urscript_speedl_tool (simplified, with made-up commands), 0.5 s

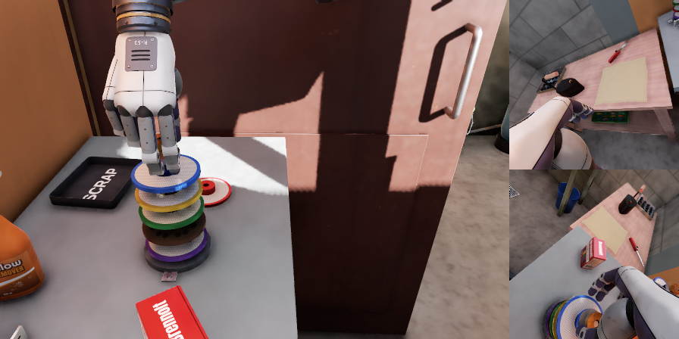R -111 227 426, -1 98 19, 4 19 -98, 46, tips 18 16 124, 24 77 126, 6 77 125, -10 40 66, -21 39 59. L 246 193 -18, 0 100 0, 85 0 53, 96, tips 15 12 123, 21 -106 124, 4 -106 125, -13 -107 122, -28 -104 102. Base. Camera 410, -1 52 85, 100 1 0

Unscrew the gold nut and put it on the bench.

right: speedl(in_tool([-0.011, -0.029, -0.017, -0.35, 0.00, 0.00]), a=5)
right: rq_move(248)
right: set_thumb([0.003, 0.071, -0.017])
right: set_index([-0.004, -0.045, -0.008])
right: set_middle([0.000, -0.041, -0.009])
right: set_ring([0.001, 0.000, -0.004])
right: set_little([0.000, 0.001, -0.005])
left: speedl(in_tool([0.000, 0.000, 0.000, 0.00, 0.00, 0.00]), a=5)
left: rq_move(0)
left: set_thumb([0.000, 0.000, 0.000])
left: set_index([0.000, 0.000, 0.000])
left: set_middle([0.000, 0.000, 0.000])
left: set_ring([0.000, 0.000, 0.000])
left: set_little([0.000, 0.000, 0.000])
set_base([0.000, 0.000, 0.000])
